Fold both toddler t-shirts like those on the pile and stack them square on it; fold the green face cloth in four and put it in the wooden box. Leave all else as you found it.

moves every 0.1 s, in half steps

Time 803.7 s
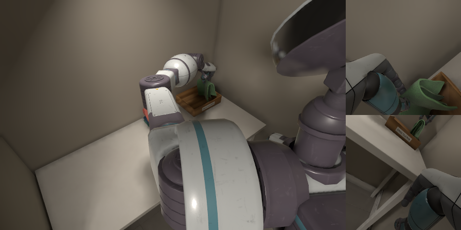C543 R632740437502598520454483587016t521533654i523584655m509554593e687681299 L551692540495596529420514441000t521456653i525431655m509444578e483620412

L500530500
L500522498
hold
hold
hold
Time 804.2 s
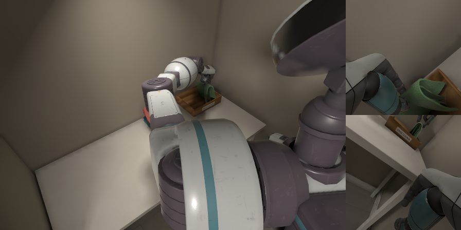C543 R632740437502598520454483587016t521533654i523584655m509554593e687681299 L551696540495596529420514441000t521456653i525431655m509444578e484622411

hold
hold
hold
L496508497e496498501
L493518495
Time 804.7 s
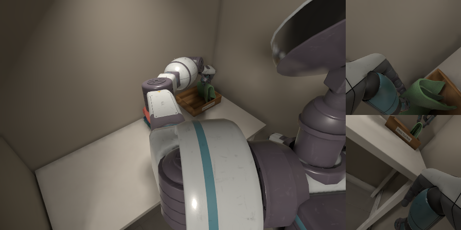C543 R632740437502598520454483587016t521533654i523584655m509554593e687681299 L551697540495596529420514441000t521456653i525431655m509444578e484622411

L489524492
L488522490
L486518489
L486516489498500502500
L488514488
